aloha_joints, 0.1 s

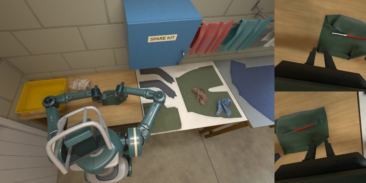R joints 100 38 -103 110 -94 78 -108, 454 -129 65, 16 1 -99, 1 -100 0, 28. L joints 92 25 -93 106 82 -87 82, 438 52 65, 15 2 -99, 1 -100 -1, 27. Torso joints 322. Base. Camera -56 -201 1080, 49 -6 -87, -9 -100 2
[1.600, 0.435, -1.626, 1.849, 1.433, -1.515, 1.433, 0.25, 1.742, 0.658, -1.798, 1.913, -1.634, 1.356, -1.889, 0.25, 0.322, 0.000, 0.000, 0.000]

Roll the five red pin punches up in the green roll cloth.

[1.555, 0.396, -1.630, 1.773, 1.469, -1.510, 1.394, 0.25, 1.694, 0.606, -1.802, 1.819, -1.585, 1.358, -1.939, 0.21, 0.322, 0.000, 0.000, 0.000]
